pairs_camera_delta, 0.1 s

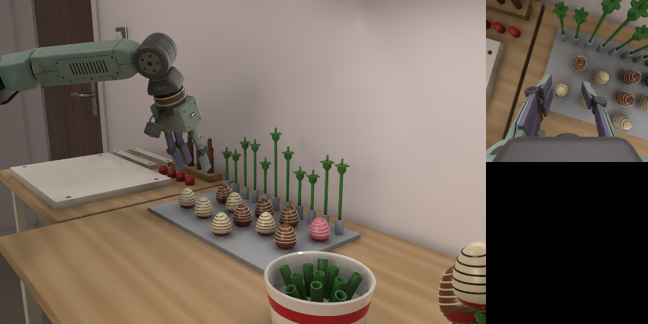R -107 -2 1014, 23 80 55, 82 14 -55, 50. Base. Camera 358, -1 -97 -24

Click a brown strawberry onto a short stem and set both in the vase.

position x=+39 y=-2 z=+13 rotation rx=+3.0 ry=-1.8 rz=-3.2 | base forward=+0 left=+0 turn_left=+0.0
